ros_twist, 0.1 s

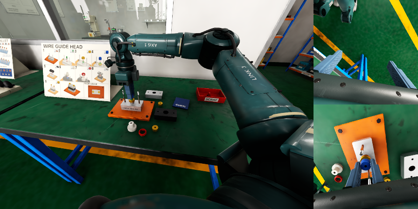R 526 -129 89, 0 0 -100, 80 -60 0, 23. L 264 387 240, 0 0 -100, 0 100 0, 110. Base. Head -28 37. Camera 106 -41 344, 71 -37 -60, -47 -88 0

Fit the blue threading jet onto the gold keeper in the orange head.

right_twist: {linear: {x: -0.005, y: -0.008, z: -0.021}, angular: {x: 0.00, y: 0.00, z: 0.00}}
right_gripper: {position: 0.000}
left_twist: {linear: {x: 0.000, y: 0.000, z: 0.000}, angular: {x: 0.00, y: 0.00, z: 0.00}}
left_gripper: {position: 0.110}
cmd_vel: {linear: {x: 0.000, y: 0.000}, angular: {z: 0.00}}
head: {pan: 0.00, tilt: 0.00}
